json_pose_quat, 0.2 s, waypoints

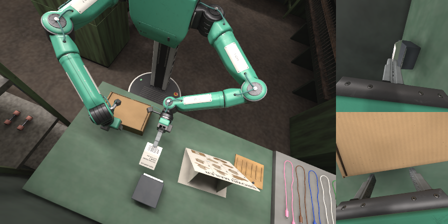R 656 -15 75, -13 -2 -99, -7 100 -1, 79. L 682 236 162, 98 3 -21, -21 -1 -98, 0. Base. Camera 857 250 864, -46 -3 -89, -36 92 15
{"right": {"position": [0.656, -0.015, 0.075], "rotation": [0.067, 0.034, -0.997, 0.009], "gripper": 0.079}, "left": {"position": [0.682, 0.236, 0.162], "rotation": [0.450, -0.558, 0.542, -0.439], "gripper": 0.000}, "base": [0.000, 0.000, 0.000]}

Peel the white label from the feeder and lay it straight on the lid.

{"left": {"position": [0.637, 0.209, 0.162], "rotation": [0.451, -0.561, 0.539, -0.437]}}
